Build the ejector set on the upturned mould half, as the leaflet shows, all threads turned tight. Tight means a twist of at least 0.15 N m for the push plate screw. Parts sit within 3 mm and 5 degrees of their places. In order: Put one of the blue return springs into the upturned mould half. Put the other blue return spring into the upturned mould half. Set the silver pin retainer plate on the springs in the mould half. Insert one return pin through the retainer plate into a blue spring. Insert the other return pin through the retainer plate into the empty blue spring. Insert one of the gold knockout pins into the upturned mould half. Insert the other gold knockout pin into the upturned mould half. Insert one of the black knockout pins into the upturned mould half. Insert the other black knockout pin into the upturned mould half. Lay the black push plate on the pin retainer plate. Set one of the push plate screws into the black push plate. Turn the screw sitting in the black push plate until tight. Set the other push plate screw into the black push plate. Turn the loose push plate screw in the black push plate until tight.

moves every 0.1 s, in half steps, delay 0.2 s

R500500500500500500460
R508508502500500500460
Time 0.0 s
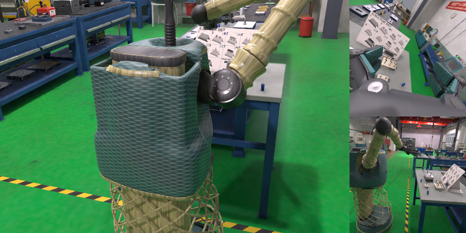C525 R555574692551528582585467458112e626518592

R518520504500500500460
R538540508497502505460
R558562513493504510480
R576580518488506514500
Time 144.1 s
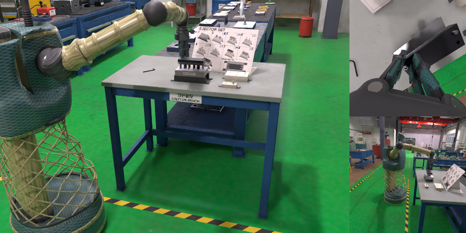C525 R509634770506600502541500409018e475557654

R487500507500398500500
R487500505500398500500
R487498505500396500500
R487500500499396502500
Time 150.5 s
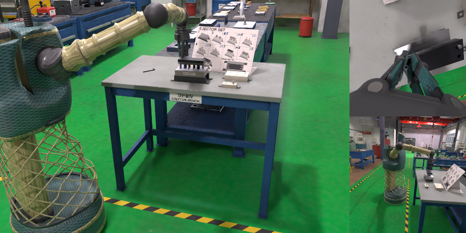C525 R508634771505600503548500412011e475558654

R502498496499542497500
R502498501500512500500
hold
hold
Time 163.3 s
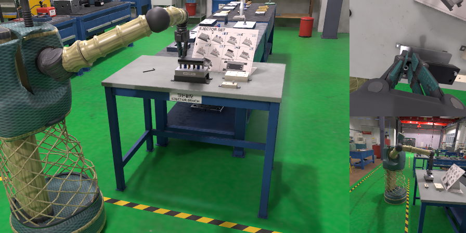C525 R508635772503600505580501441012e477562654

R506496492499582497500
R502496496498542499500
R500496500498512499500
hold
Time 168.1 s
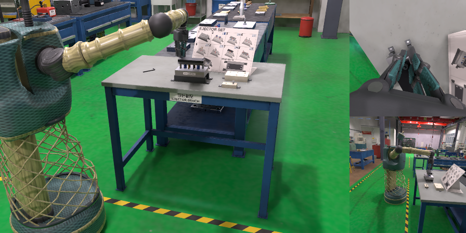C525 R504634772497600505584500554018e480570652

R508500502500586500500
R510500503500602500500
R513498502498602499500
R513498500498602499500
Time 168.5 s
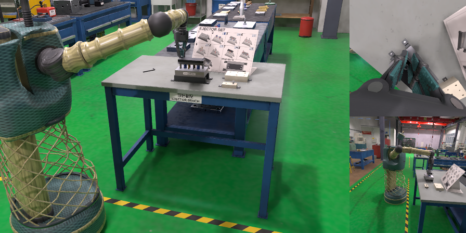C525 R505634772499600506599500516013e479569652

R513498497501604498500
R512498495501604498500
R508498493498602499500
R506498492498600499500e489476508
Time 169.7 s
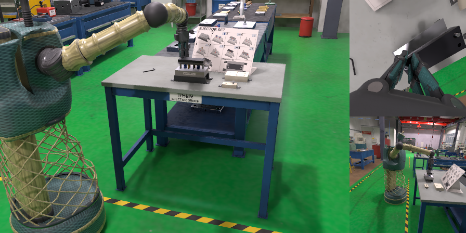C525 R509634771506600502539500408019e475558655

R489498508502398501500
R487500507502396501500
R487500505500396500500
R486500502500398500500
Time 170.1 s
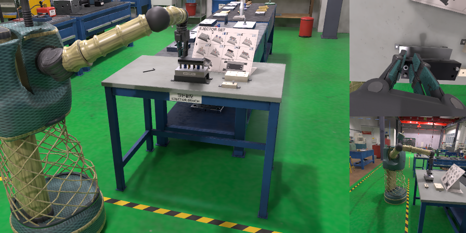C525 R507634772503600506590500457019e477563653

R487498500500398500500
R487498498500398500500
R490500497499424502500
R496500500499466502500
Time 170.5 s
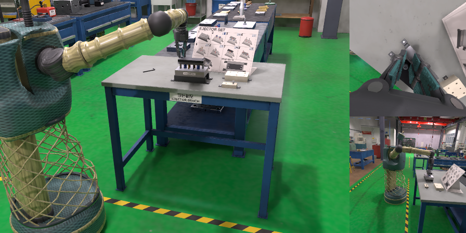C525 R504634773498600506595500532019e479568652

R497500501500492500500
hold
R498500499500502500482
R502500501500528500500
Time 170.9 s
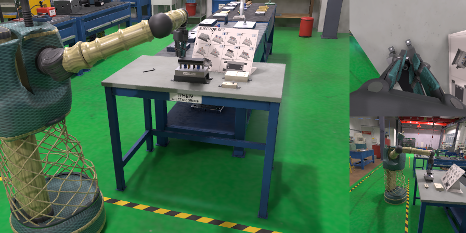C525 R503634772497600505584500554019e480570652

R508498502500568500500
R512498504500594500500e495484502
R513498502500602500500e493482501
R513498500499604497500e491478504
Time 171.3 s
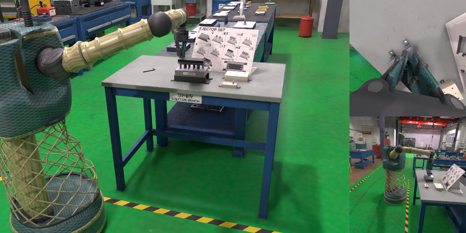C525 R504634772498600506597501524011e479568652

R513498497499602497500
R512498495499602497500
R510498494500604500500
R509498491500602500500
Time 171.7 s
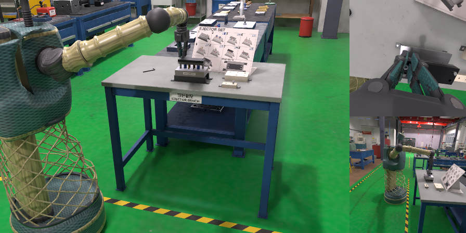C525 R508634772503600505581500441011e477563653

R505498494498582499500
R502498496499544497500
hold
hold
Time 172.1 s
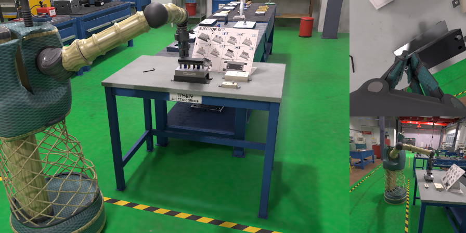C525 R509634770506600502536500407011e475558654

R497498505500456500510
R495498511500412500507
R490500511500396500500
R489500508500398500500
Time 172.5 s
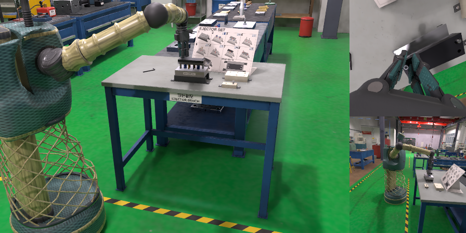C525 R508634771505600504563500422020e476560654

R487500507500398500500
R487500505500396500500
R486500502499396502500
R487500498499398502500
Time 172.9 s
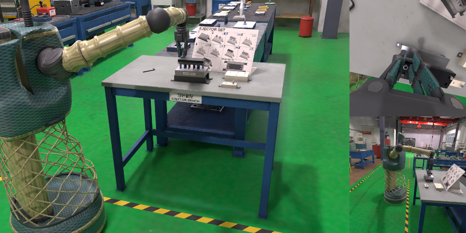C525 R506634773502600506598499478018e478564653

R487500498502402501500
R490500497502432501500
R496498498500472500500
hold
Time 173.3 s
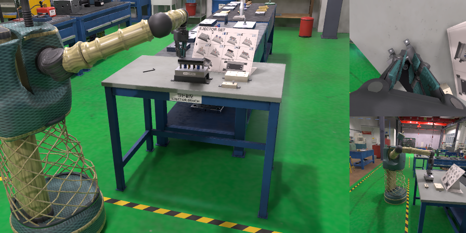C525 R504634772497600506585500552018e480570652

hold
R503500504500544500482
R507500504500586500500e496488503
R510498503500602500500
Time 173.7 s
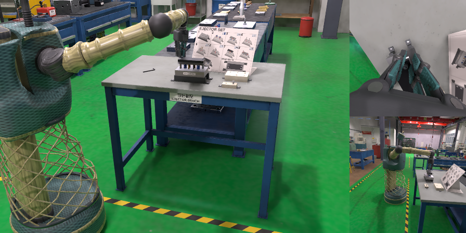C525 R504634772497600505586500551018e480570652

R513498502498602499500
R512498499498602499500
R513498497499604497500
R512496495501604498500
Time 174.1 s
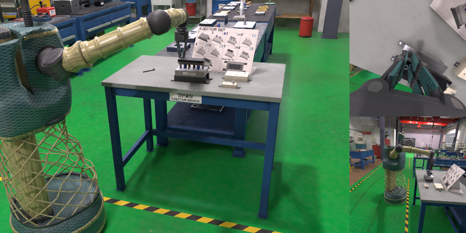C525 R506635772501600505595501469012e478565653

R508496493501602498500
R506496492498600499500
R504496496498568499500
R501496498498526499500
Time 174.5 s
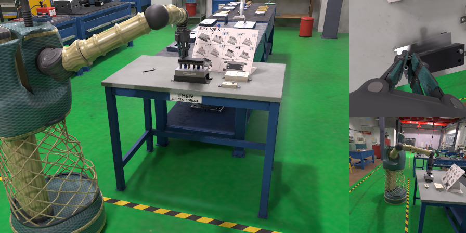C525 R508635771505600504554501416012e476560653

hold
hold
R496496507501458498510
R495496511500414500506
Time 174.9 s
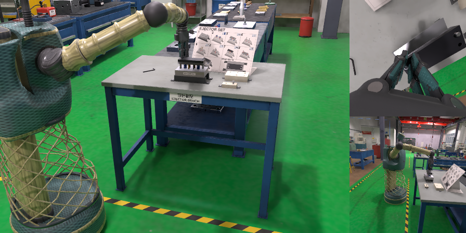C525 R509635770505600502536500407012e475558655

R490500511500398500500
R489502508500396500500
R488500505500396500500
R487498505502398501500e513532493
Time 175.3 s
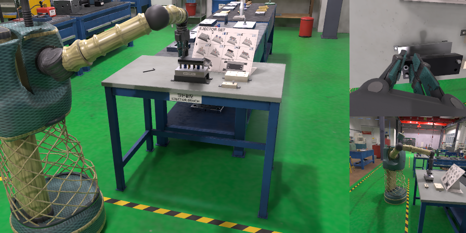C525 R507634772504600505582500443019e477561654

R486500502502398501500e513532493
R487500498500396500500e511528496
R487500498500400500500
R489500499500432500500
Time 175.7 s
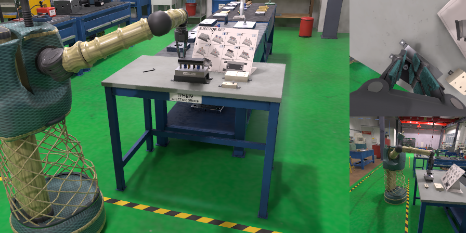C525 R505634773499600506599500517019e479567652

hold
hold
R500498500499500502500
hold
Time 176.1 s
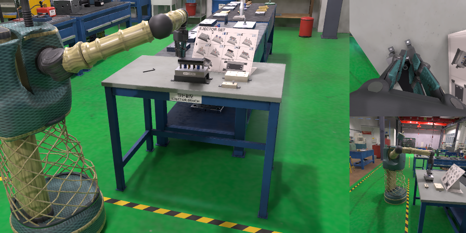C525 R504634772497600506584500554019e480571652

hold
R504500502499544497482
R508500502499586497500
R510498503500600500500
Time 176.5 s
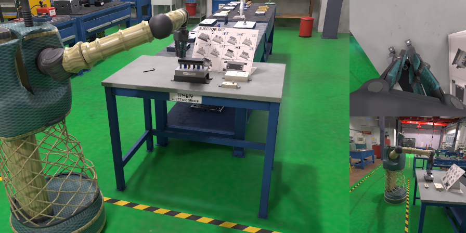C525 R504634772497600505590500543017e480570652

R513498502500602500500
R513498500500602500500
R513498497501604498500
R512498495499602497500
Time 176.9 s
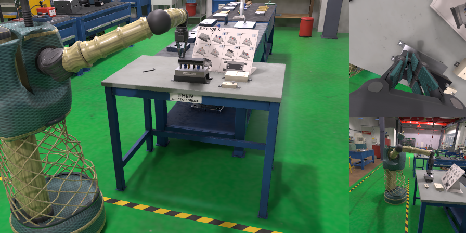C525 R506634772501600506598500478011e478566653

R510498494498602499500
R508498493498600499500e490478506
R504496496499568497500
R503496499501528498500
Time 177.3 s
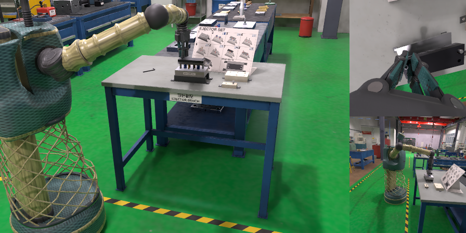C525 R508634771504600503555500416011e476560654

hold
hold
R496498507500456500510
R495498511500414500507
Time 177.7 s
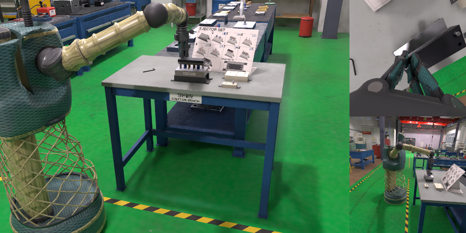C525 R509634770505600502535500406011e475558654

R492498512500398500500
R489500508502396501500
R487500507502396501500
R487500505500396500500
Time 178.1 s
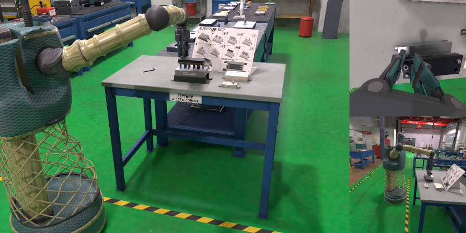C525 R507634772503600505587500451021e478563653

R486500502500398500500
R487498498502398501500
R487500496502400501500
R490500497500432500500
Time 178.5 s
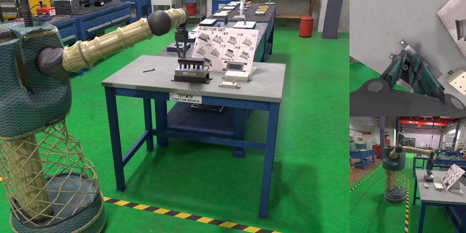C525 R505634773499600506599500517018e479567653

R496500500500472500500
hold
hold
R504500502498544499482
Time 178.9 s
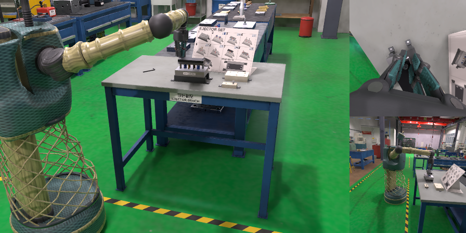C525 R504634772496600505584500555018e480570652

R509500504498588499500
R513498506500602500500
R512496504501602498500e492480503
R513496500501604498500e492480503
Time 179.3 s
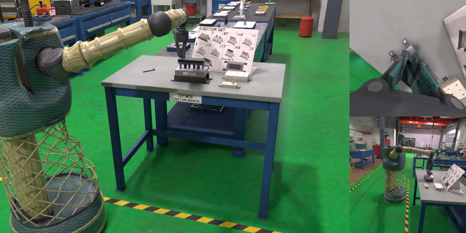C525 R505634772499600506599500516012e479568652

R513496497501604498500e491476504
R511496496499602497500
R510496494498602499500
R508496493499602497500
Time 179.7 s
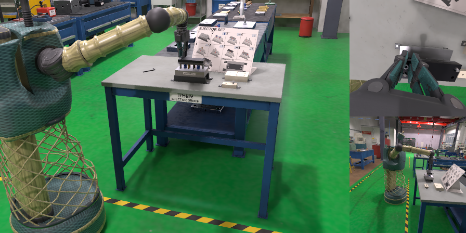C525 R507635772503600505582500443012e478564653

R506496496501570498500
R503496499501528498500
hold
hold
